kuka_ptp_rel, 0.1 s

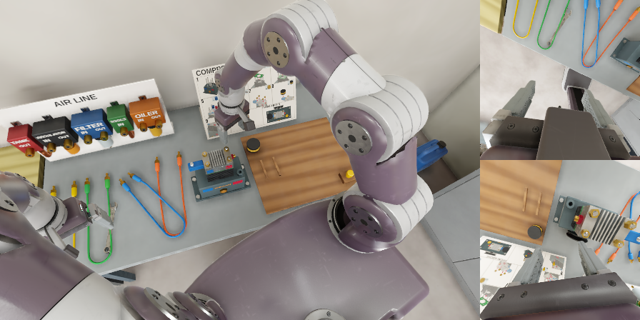R joints -7 35 31 82 0 32 -5, 480 -136 219, 0 0 -100, -21 98 0, 68. L joints 24 3 36 107 0 34 -24, 352 316 321, 0 0 -100, 0 -100 0, 94. Torso joints 868. Base. Camera 63 97 906, 41 -25 -88, -52 -85 0

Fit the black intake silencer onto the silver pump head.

R: PTP_REL {A1 0.81, A2 0.76, A3 0.14, A4 -0.47, A5 0.03, A6 -0.44, A7 -9.24}
